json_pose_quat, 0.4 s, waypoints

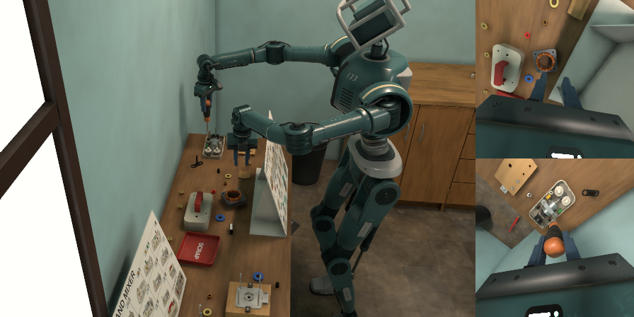R 617 -329 211, -1 -2 -100, 60 80 -2, 31. L 497 56 183, 0 -1 -100, -100 -1 0, 30. Base. Camera 654 1619 1275, -8 -82 -56, -100 8 2
{"right": {"position": [0.617, -0.329, 0.211], "rotation": [0.000, -0.317, -0.948, 0.012], "gripper": 0.031}, "left": {"position": [0.497, 0.056, 0.183], "rotation": [0.004, 0.711, -0.703, 0.004], "gripper": 0.030}, "base": [0.000, 0.000, 0.000]}

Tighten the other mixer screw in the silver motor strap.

{"right": {"position": [0.618, -0.326, 0.211], "rotation": [0.003, 0.154, -0.988, 0.009], "gripper": 0.000}}
